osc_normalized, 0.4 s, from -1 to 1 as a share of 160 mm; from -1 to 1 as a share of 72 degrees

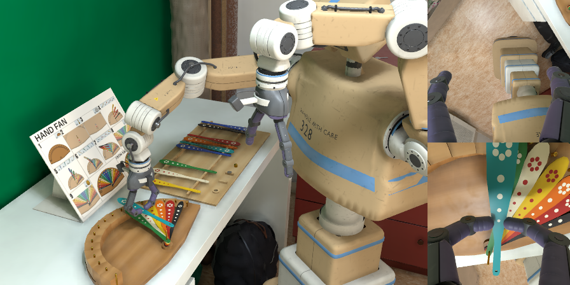R 508 -267 799, 0 0 -100, -91 -42 0, 11, tips 0 -14 129, 0 14 130. L 373 168 1168, 0 0 -100, 0 -100 0, 126, tips 0 75 146, 0 -74 147. Base. Camera 887 960 1678, -39 -80 -46, -90 44 0

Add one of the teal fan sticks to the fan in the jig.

[0.047, 0.027, -0.019, 0.000, 0.000, 0.000, 1.00, 0.000, 0.000, 0.000, 0.000, 0.000, 0.000, 0.000, 0.000, 0.000, 0.000, 0.000, 0.000, -1.00, 0.000, 0.000, 0.000, 0.000, 0.000, 0.000, 0.000, 0.000, 0.000]
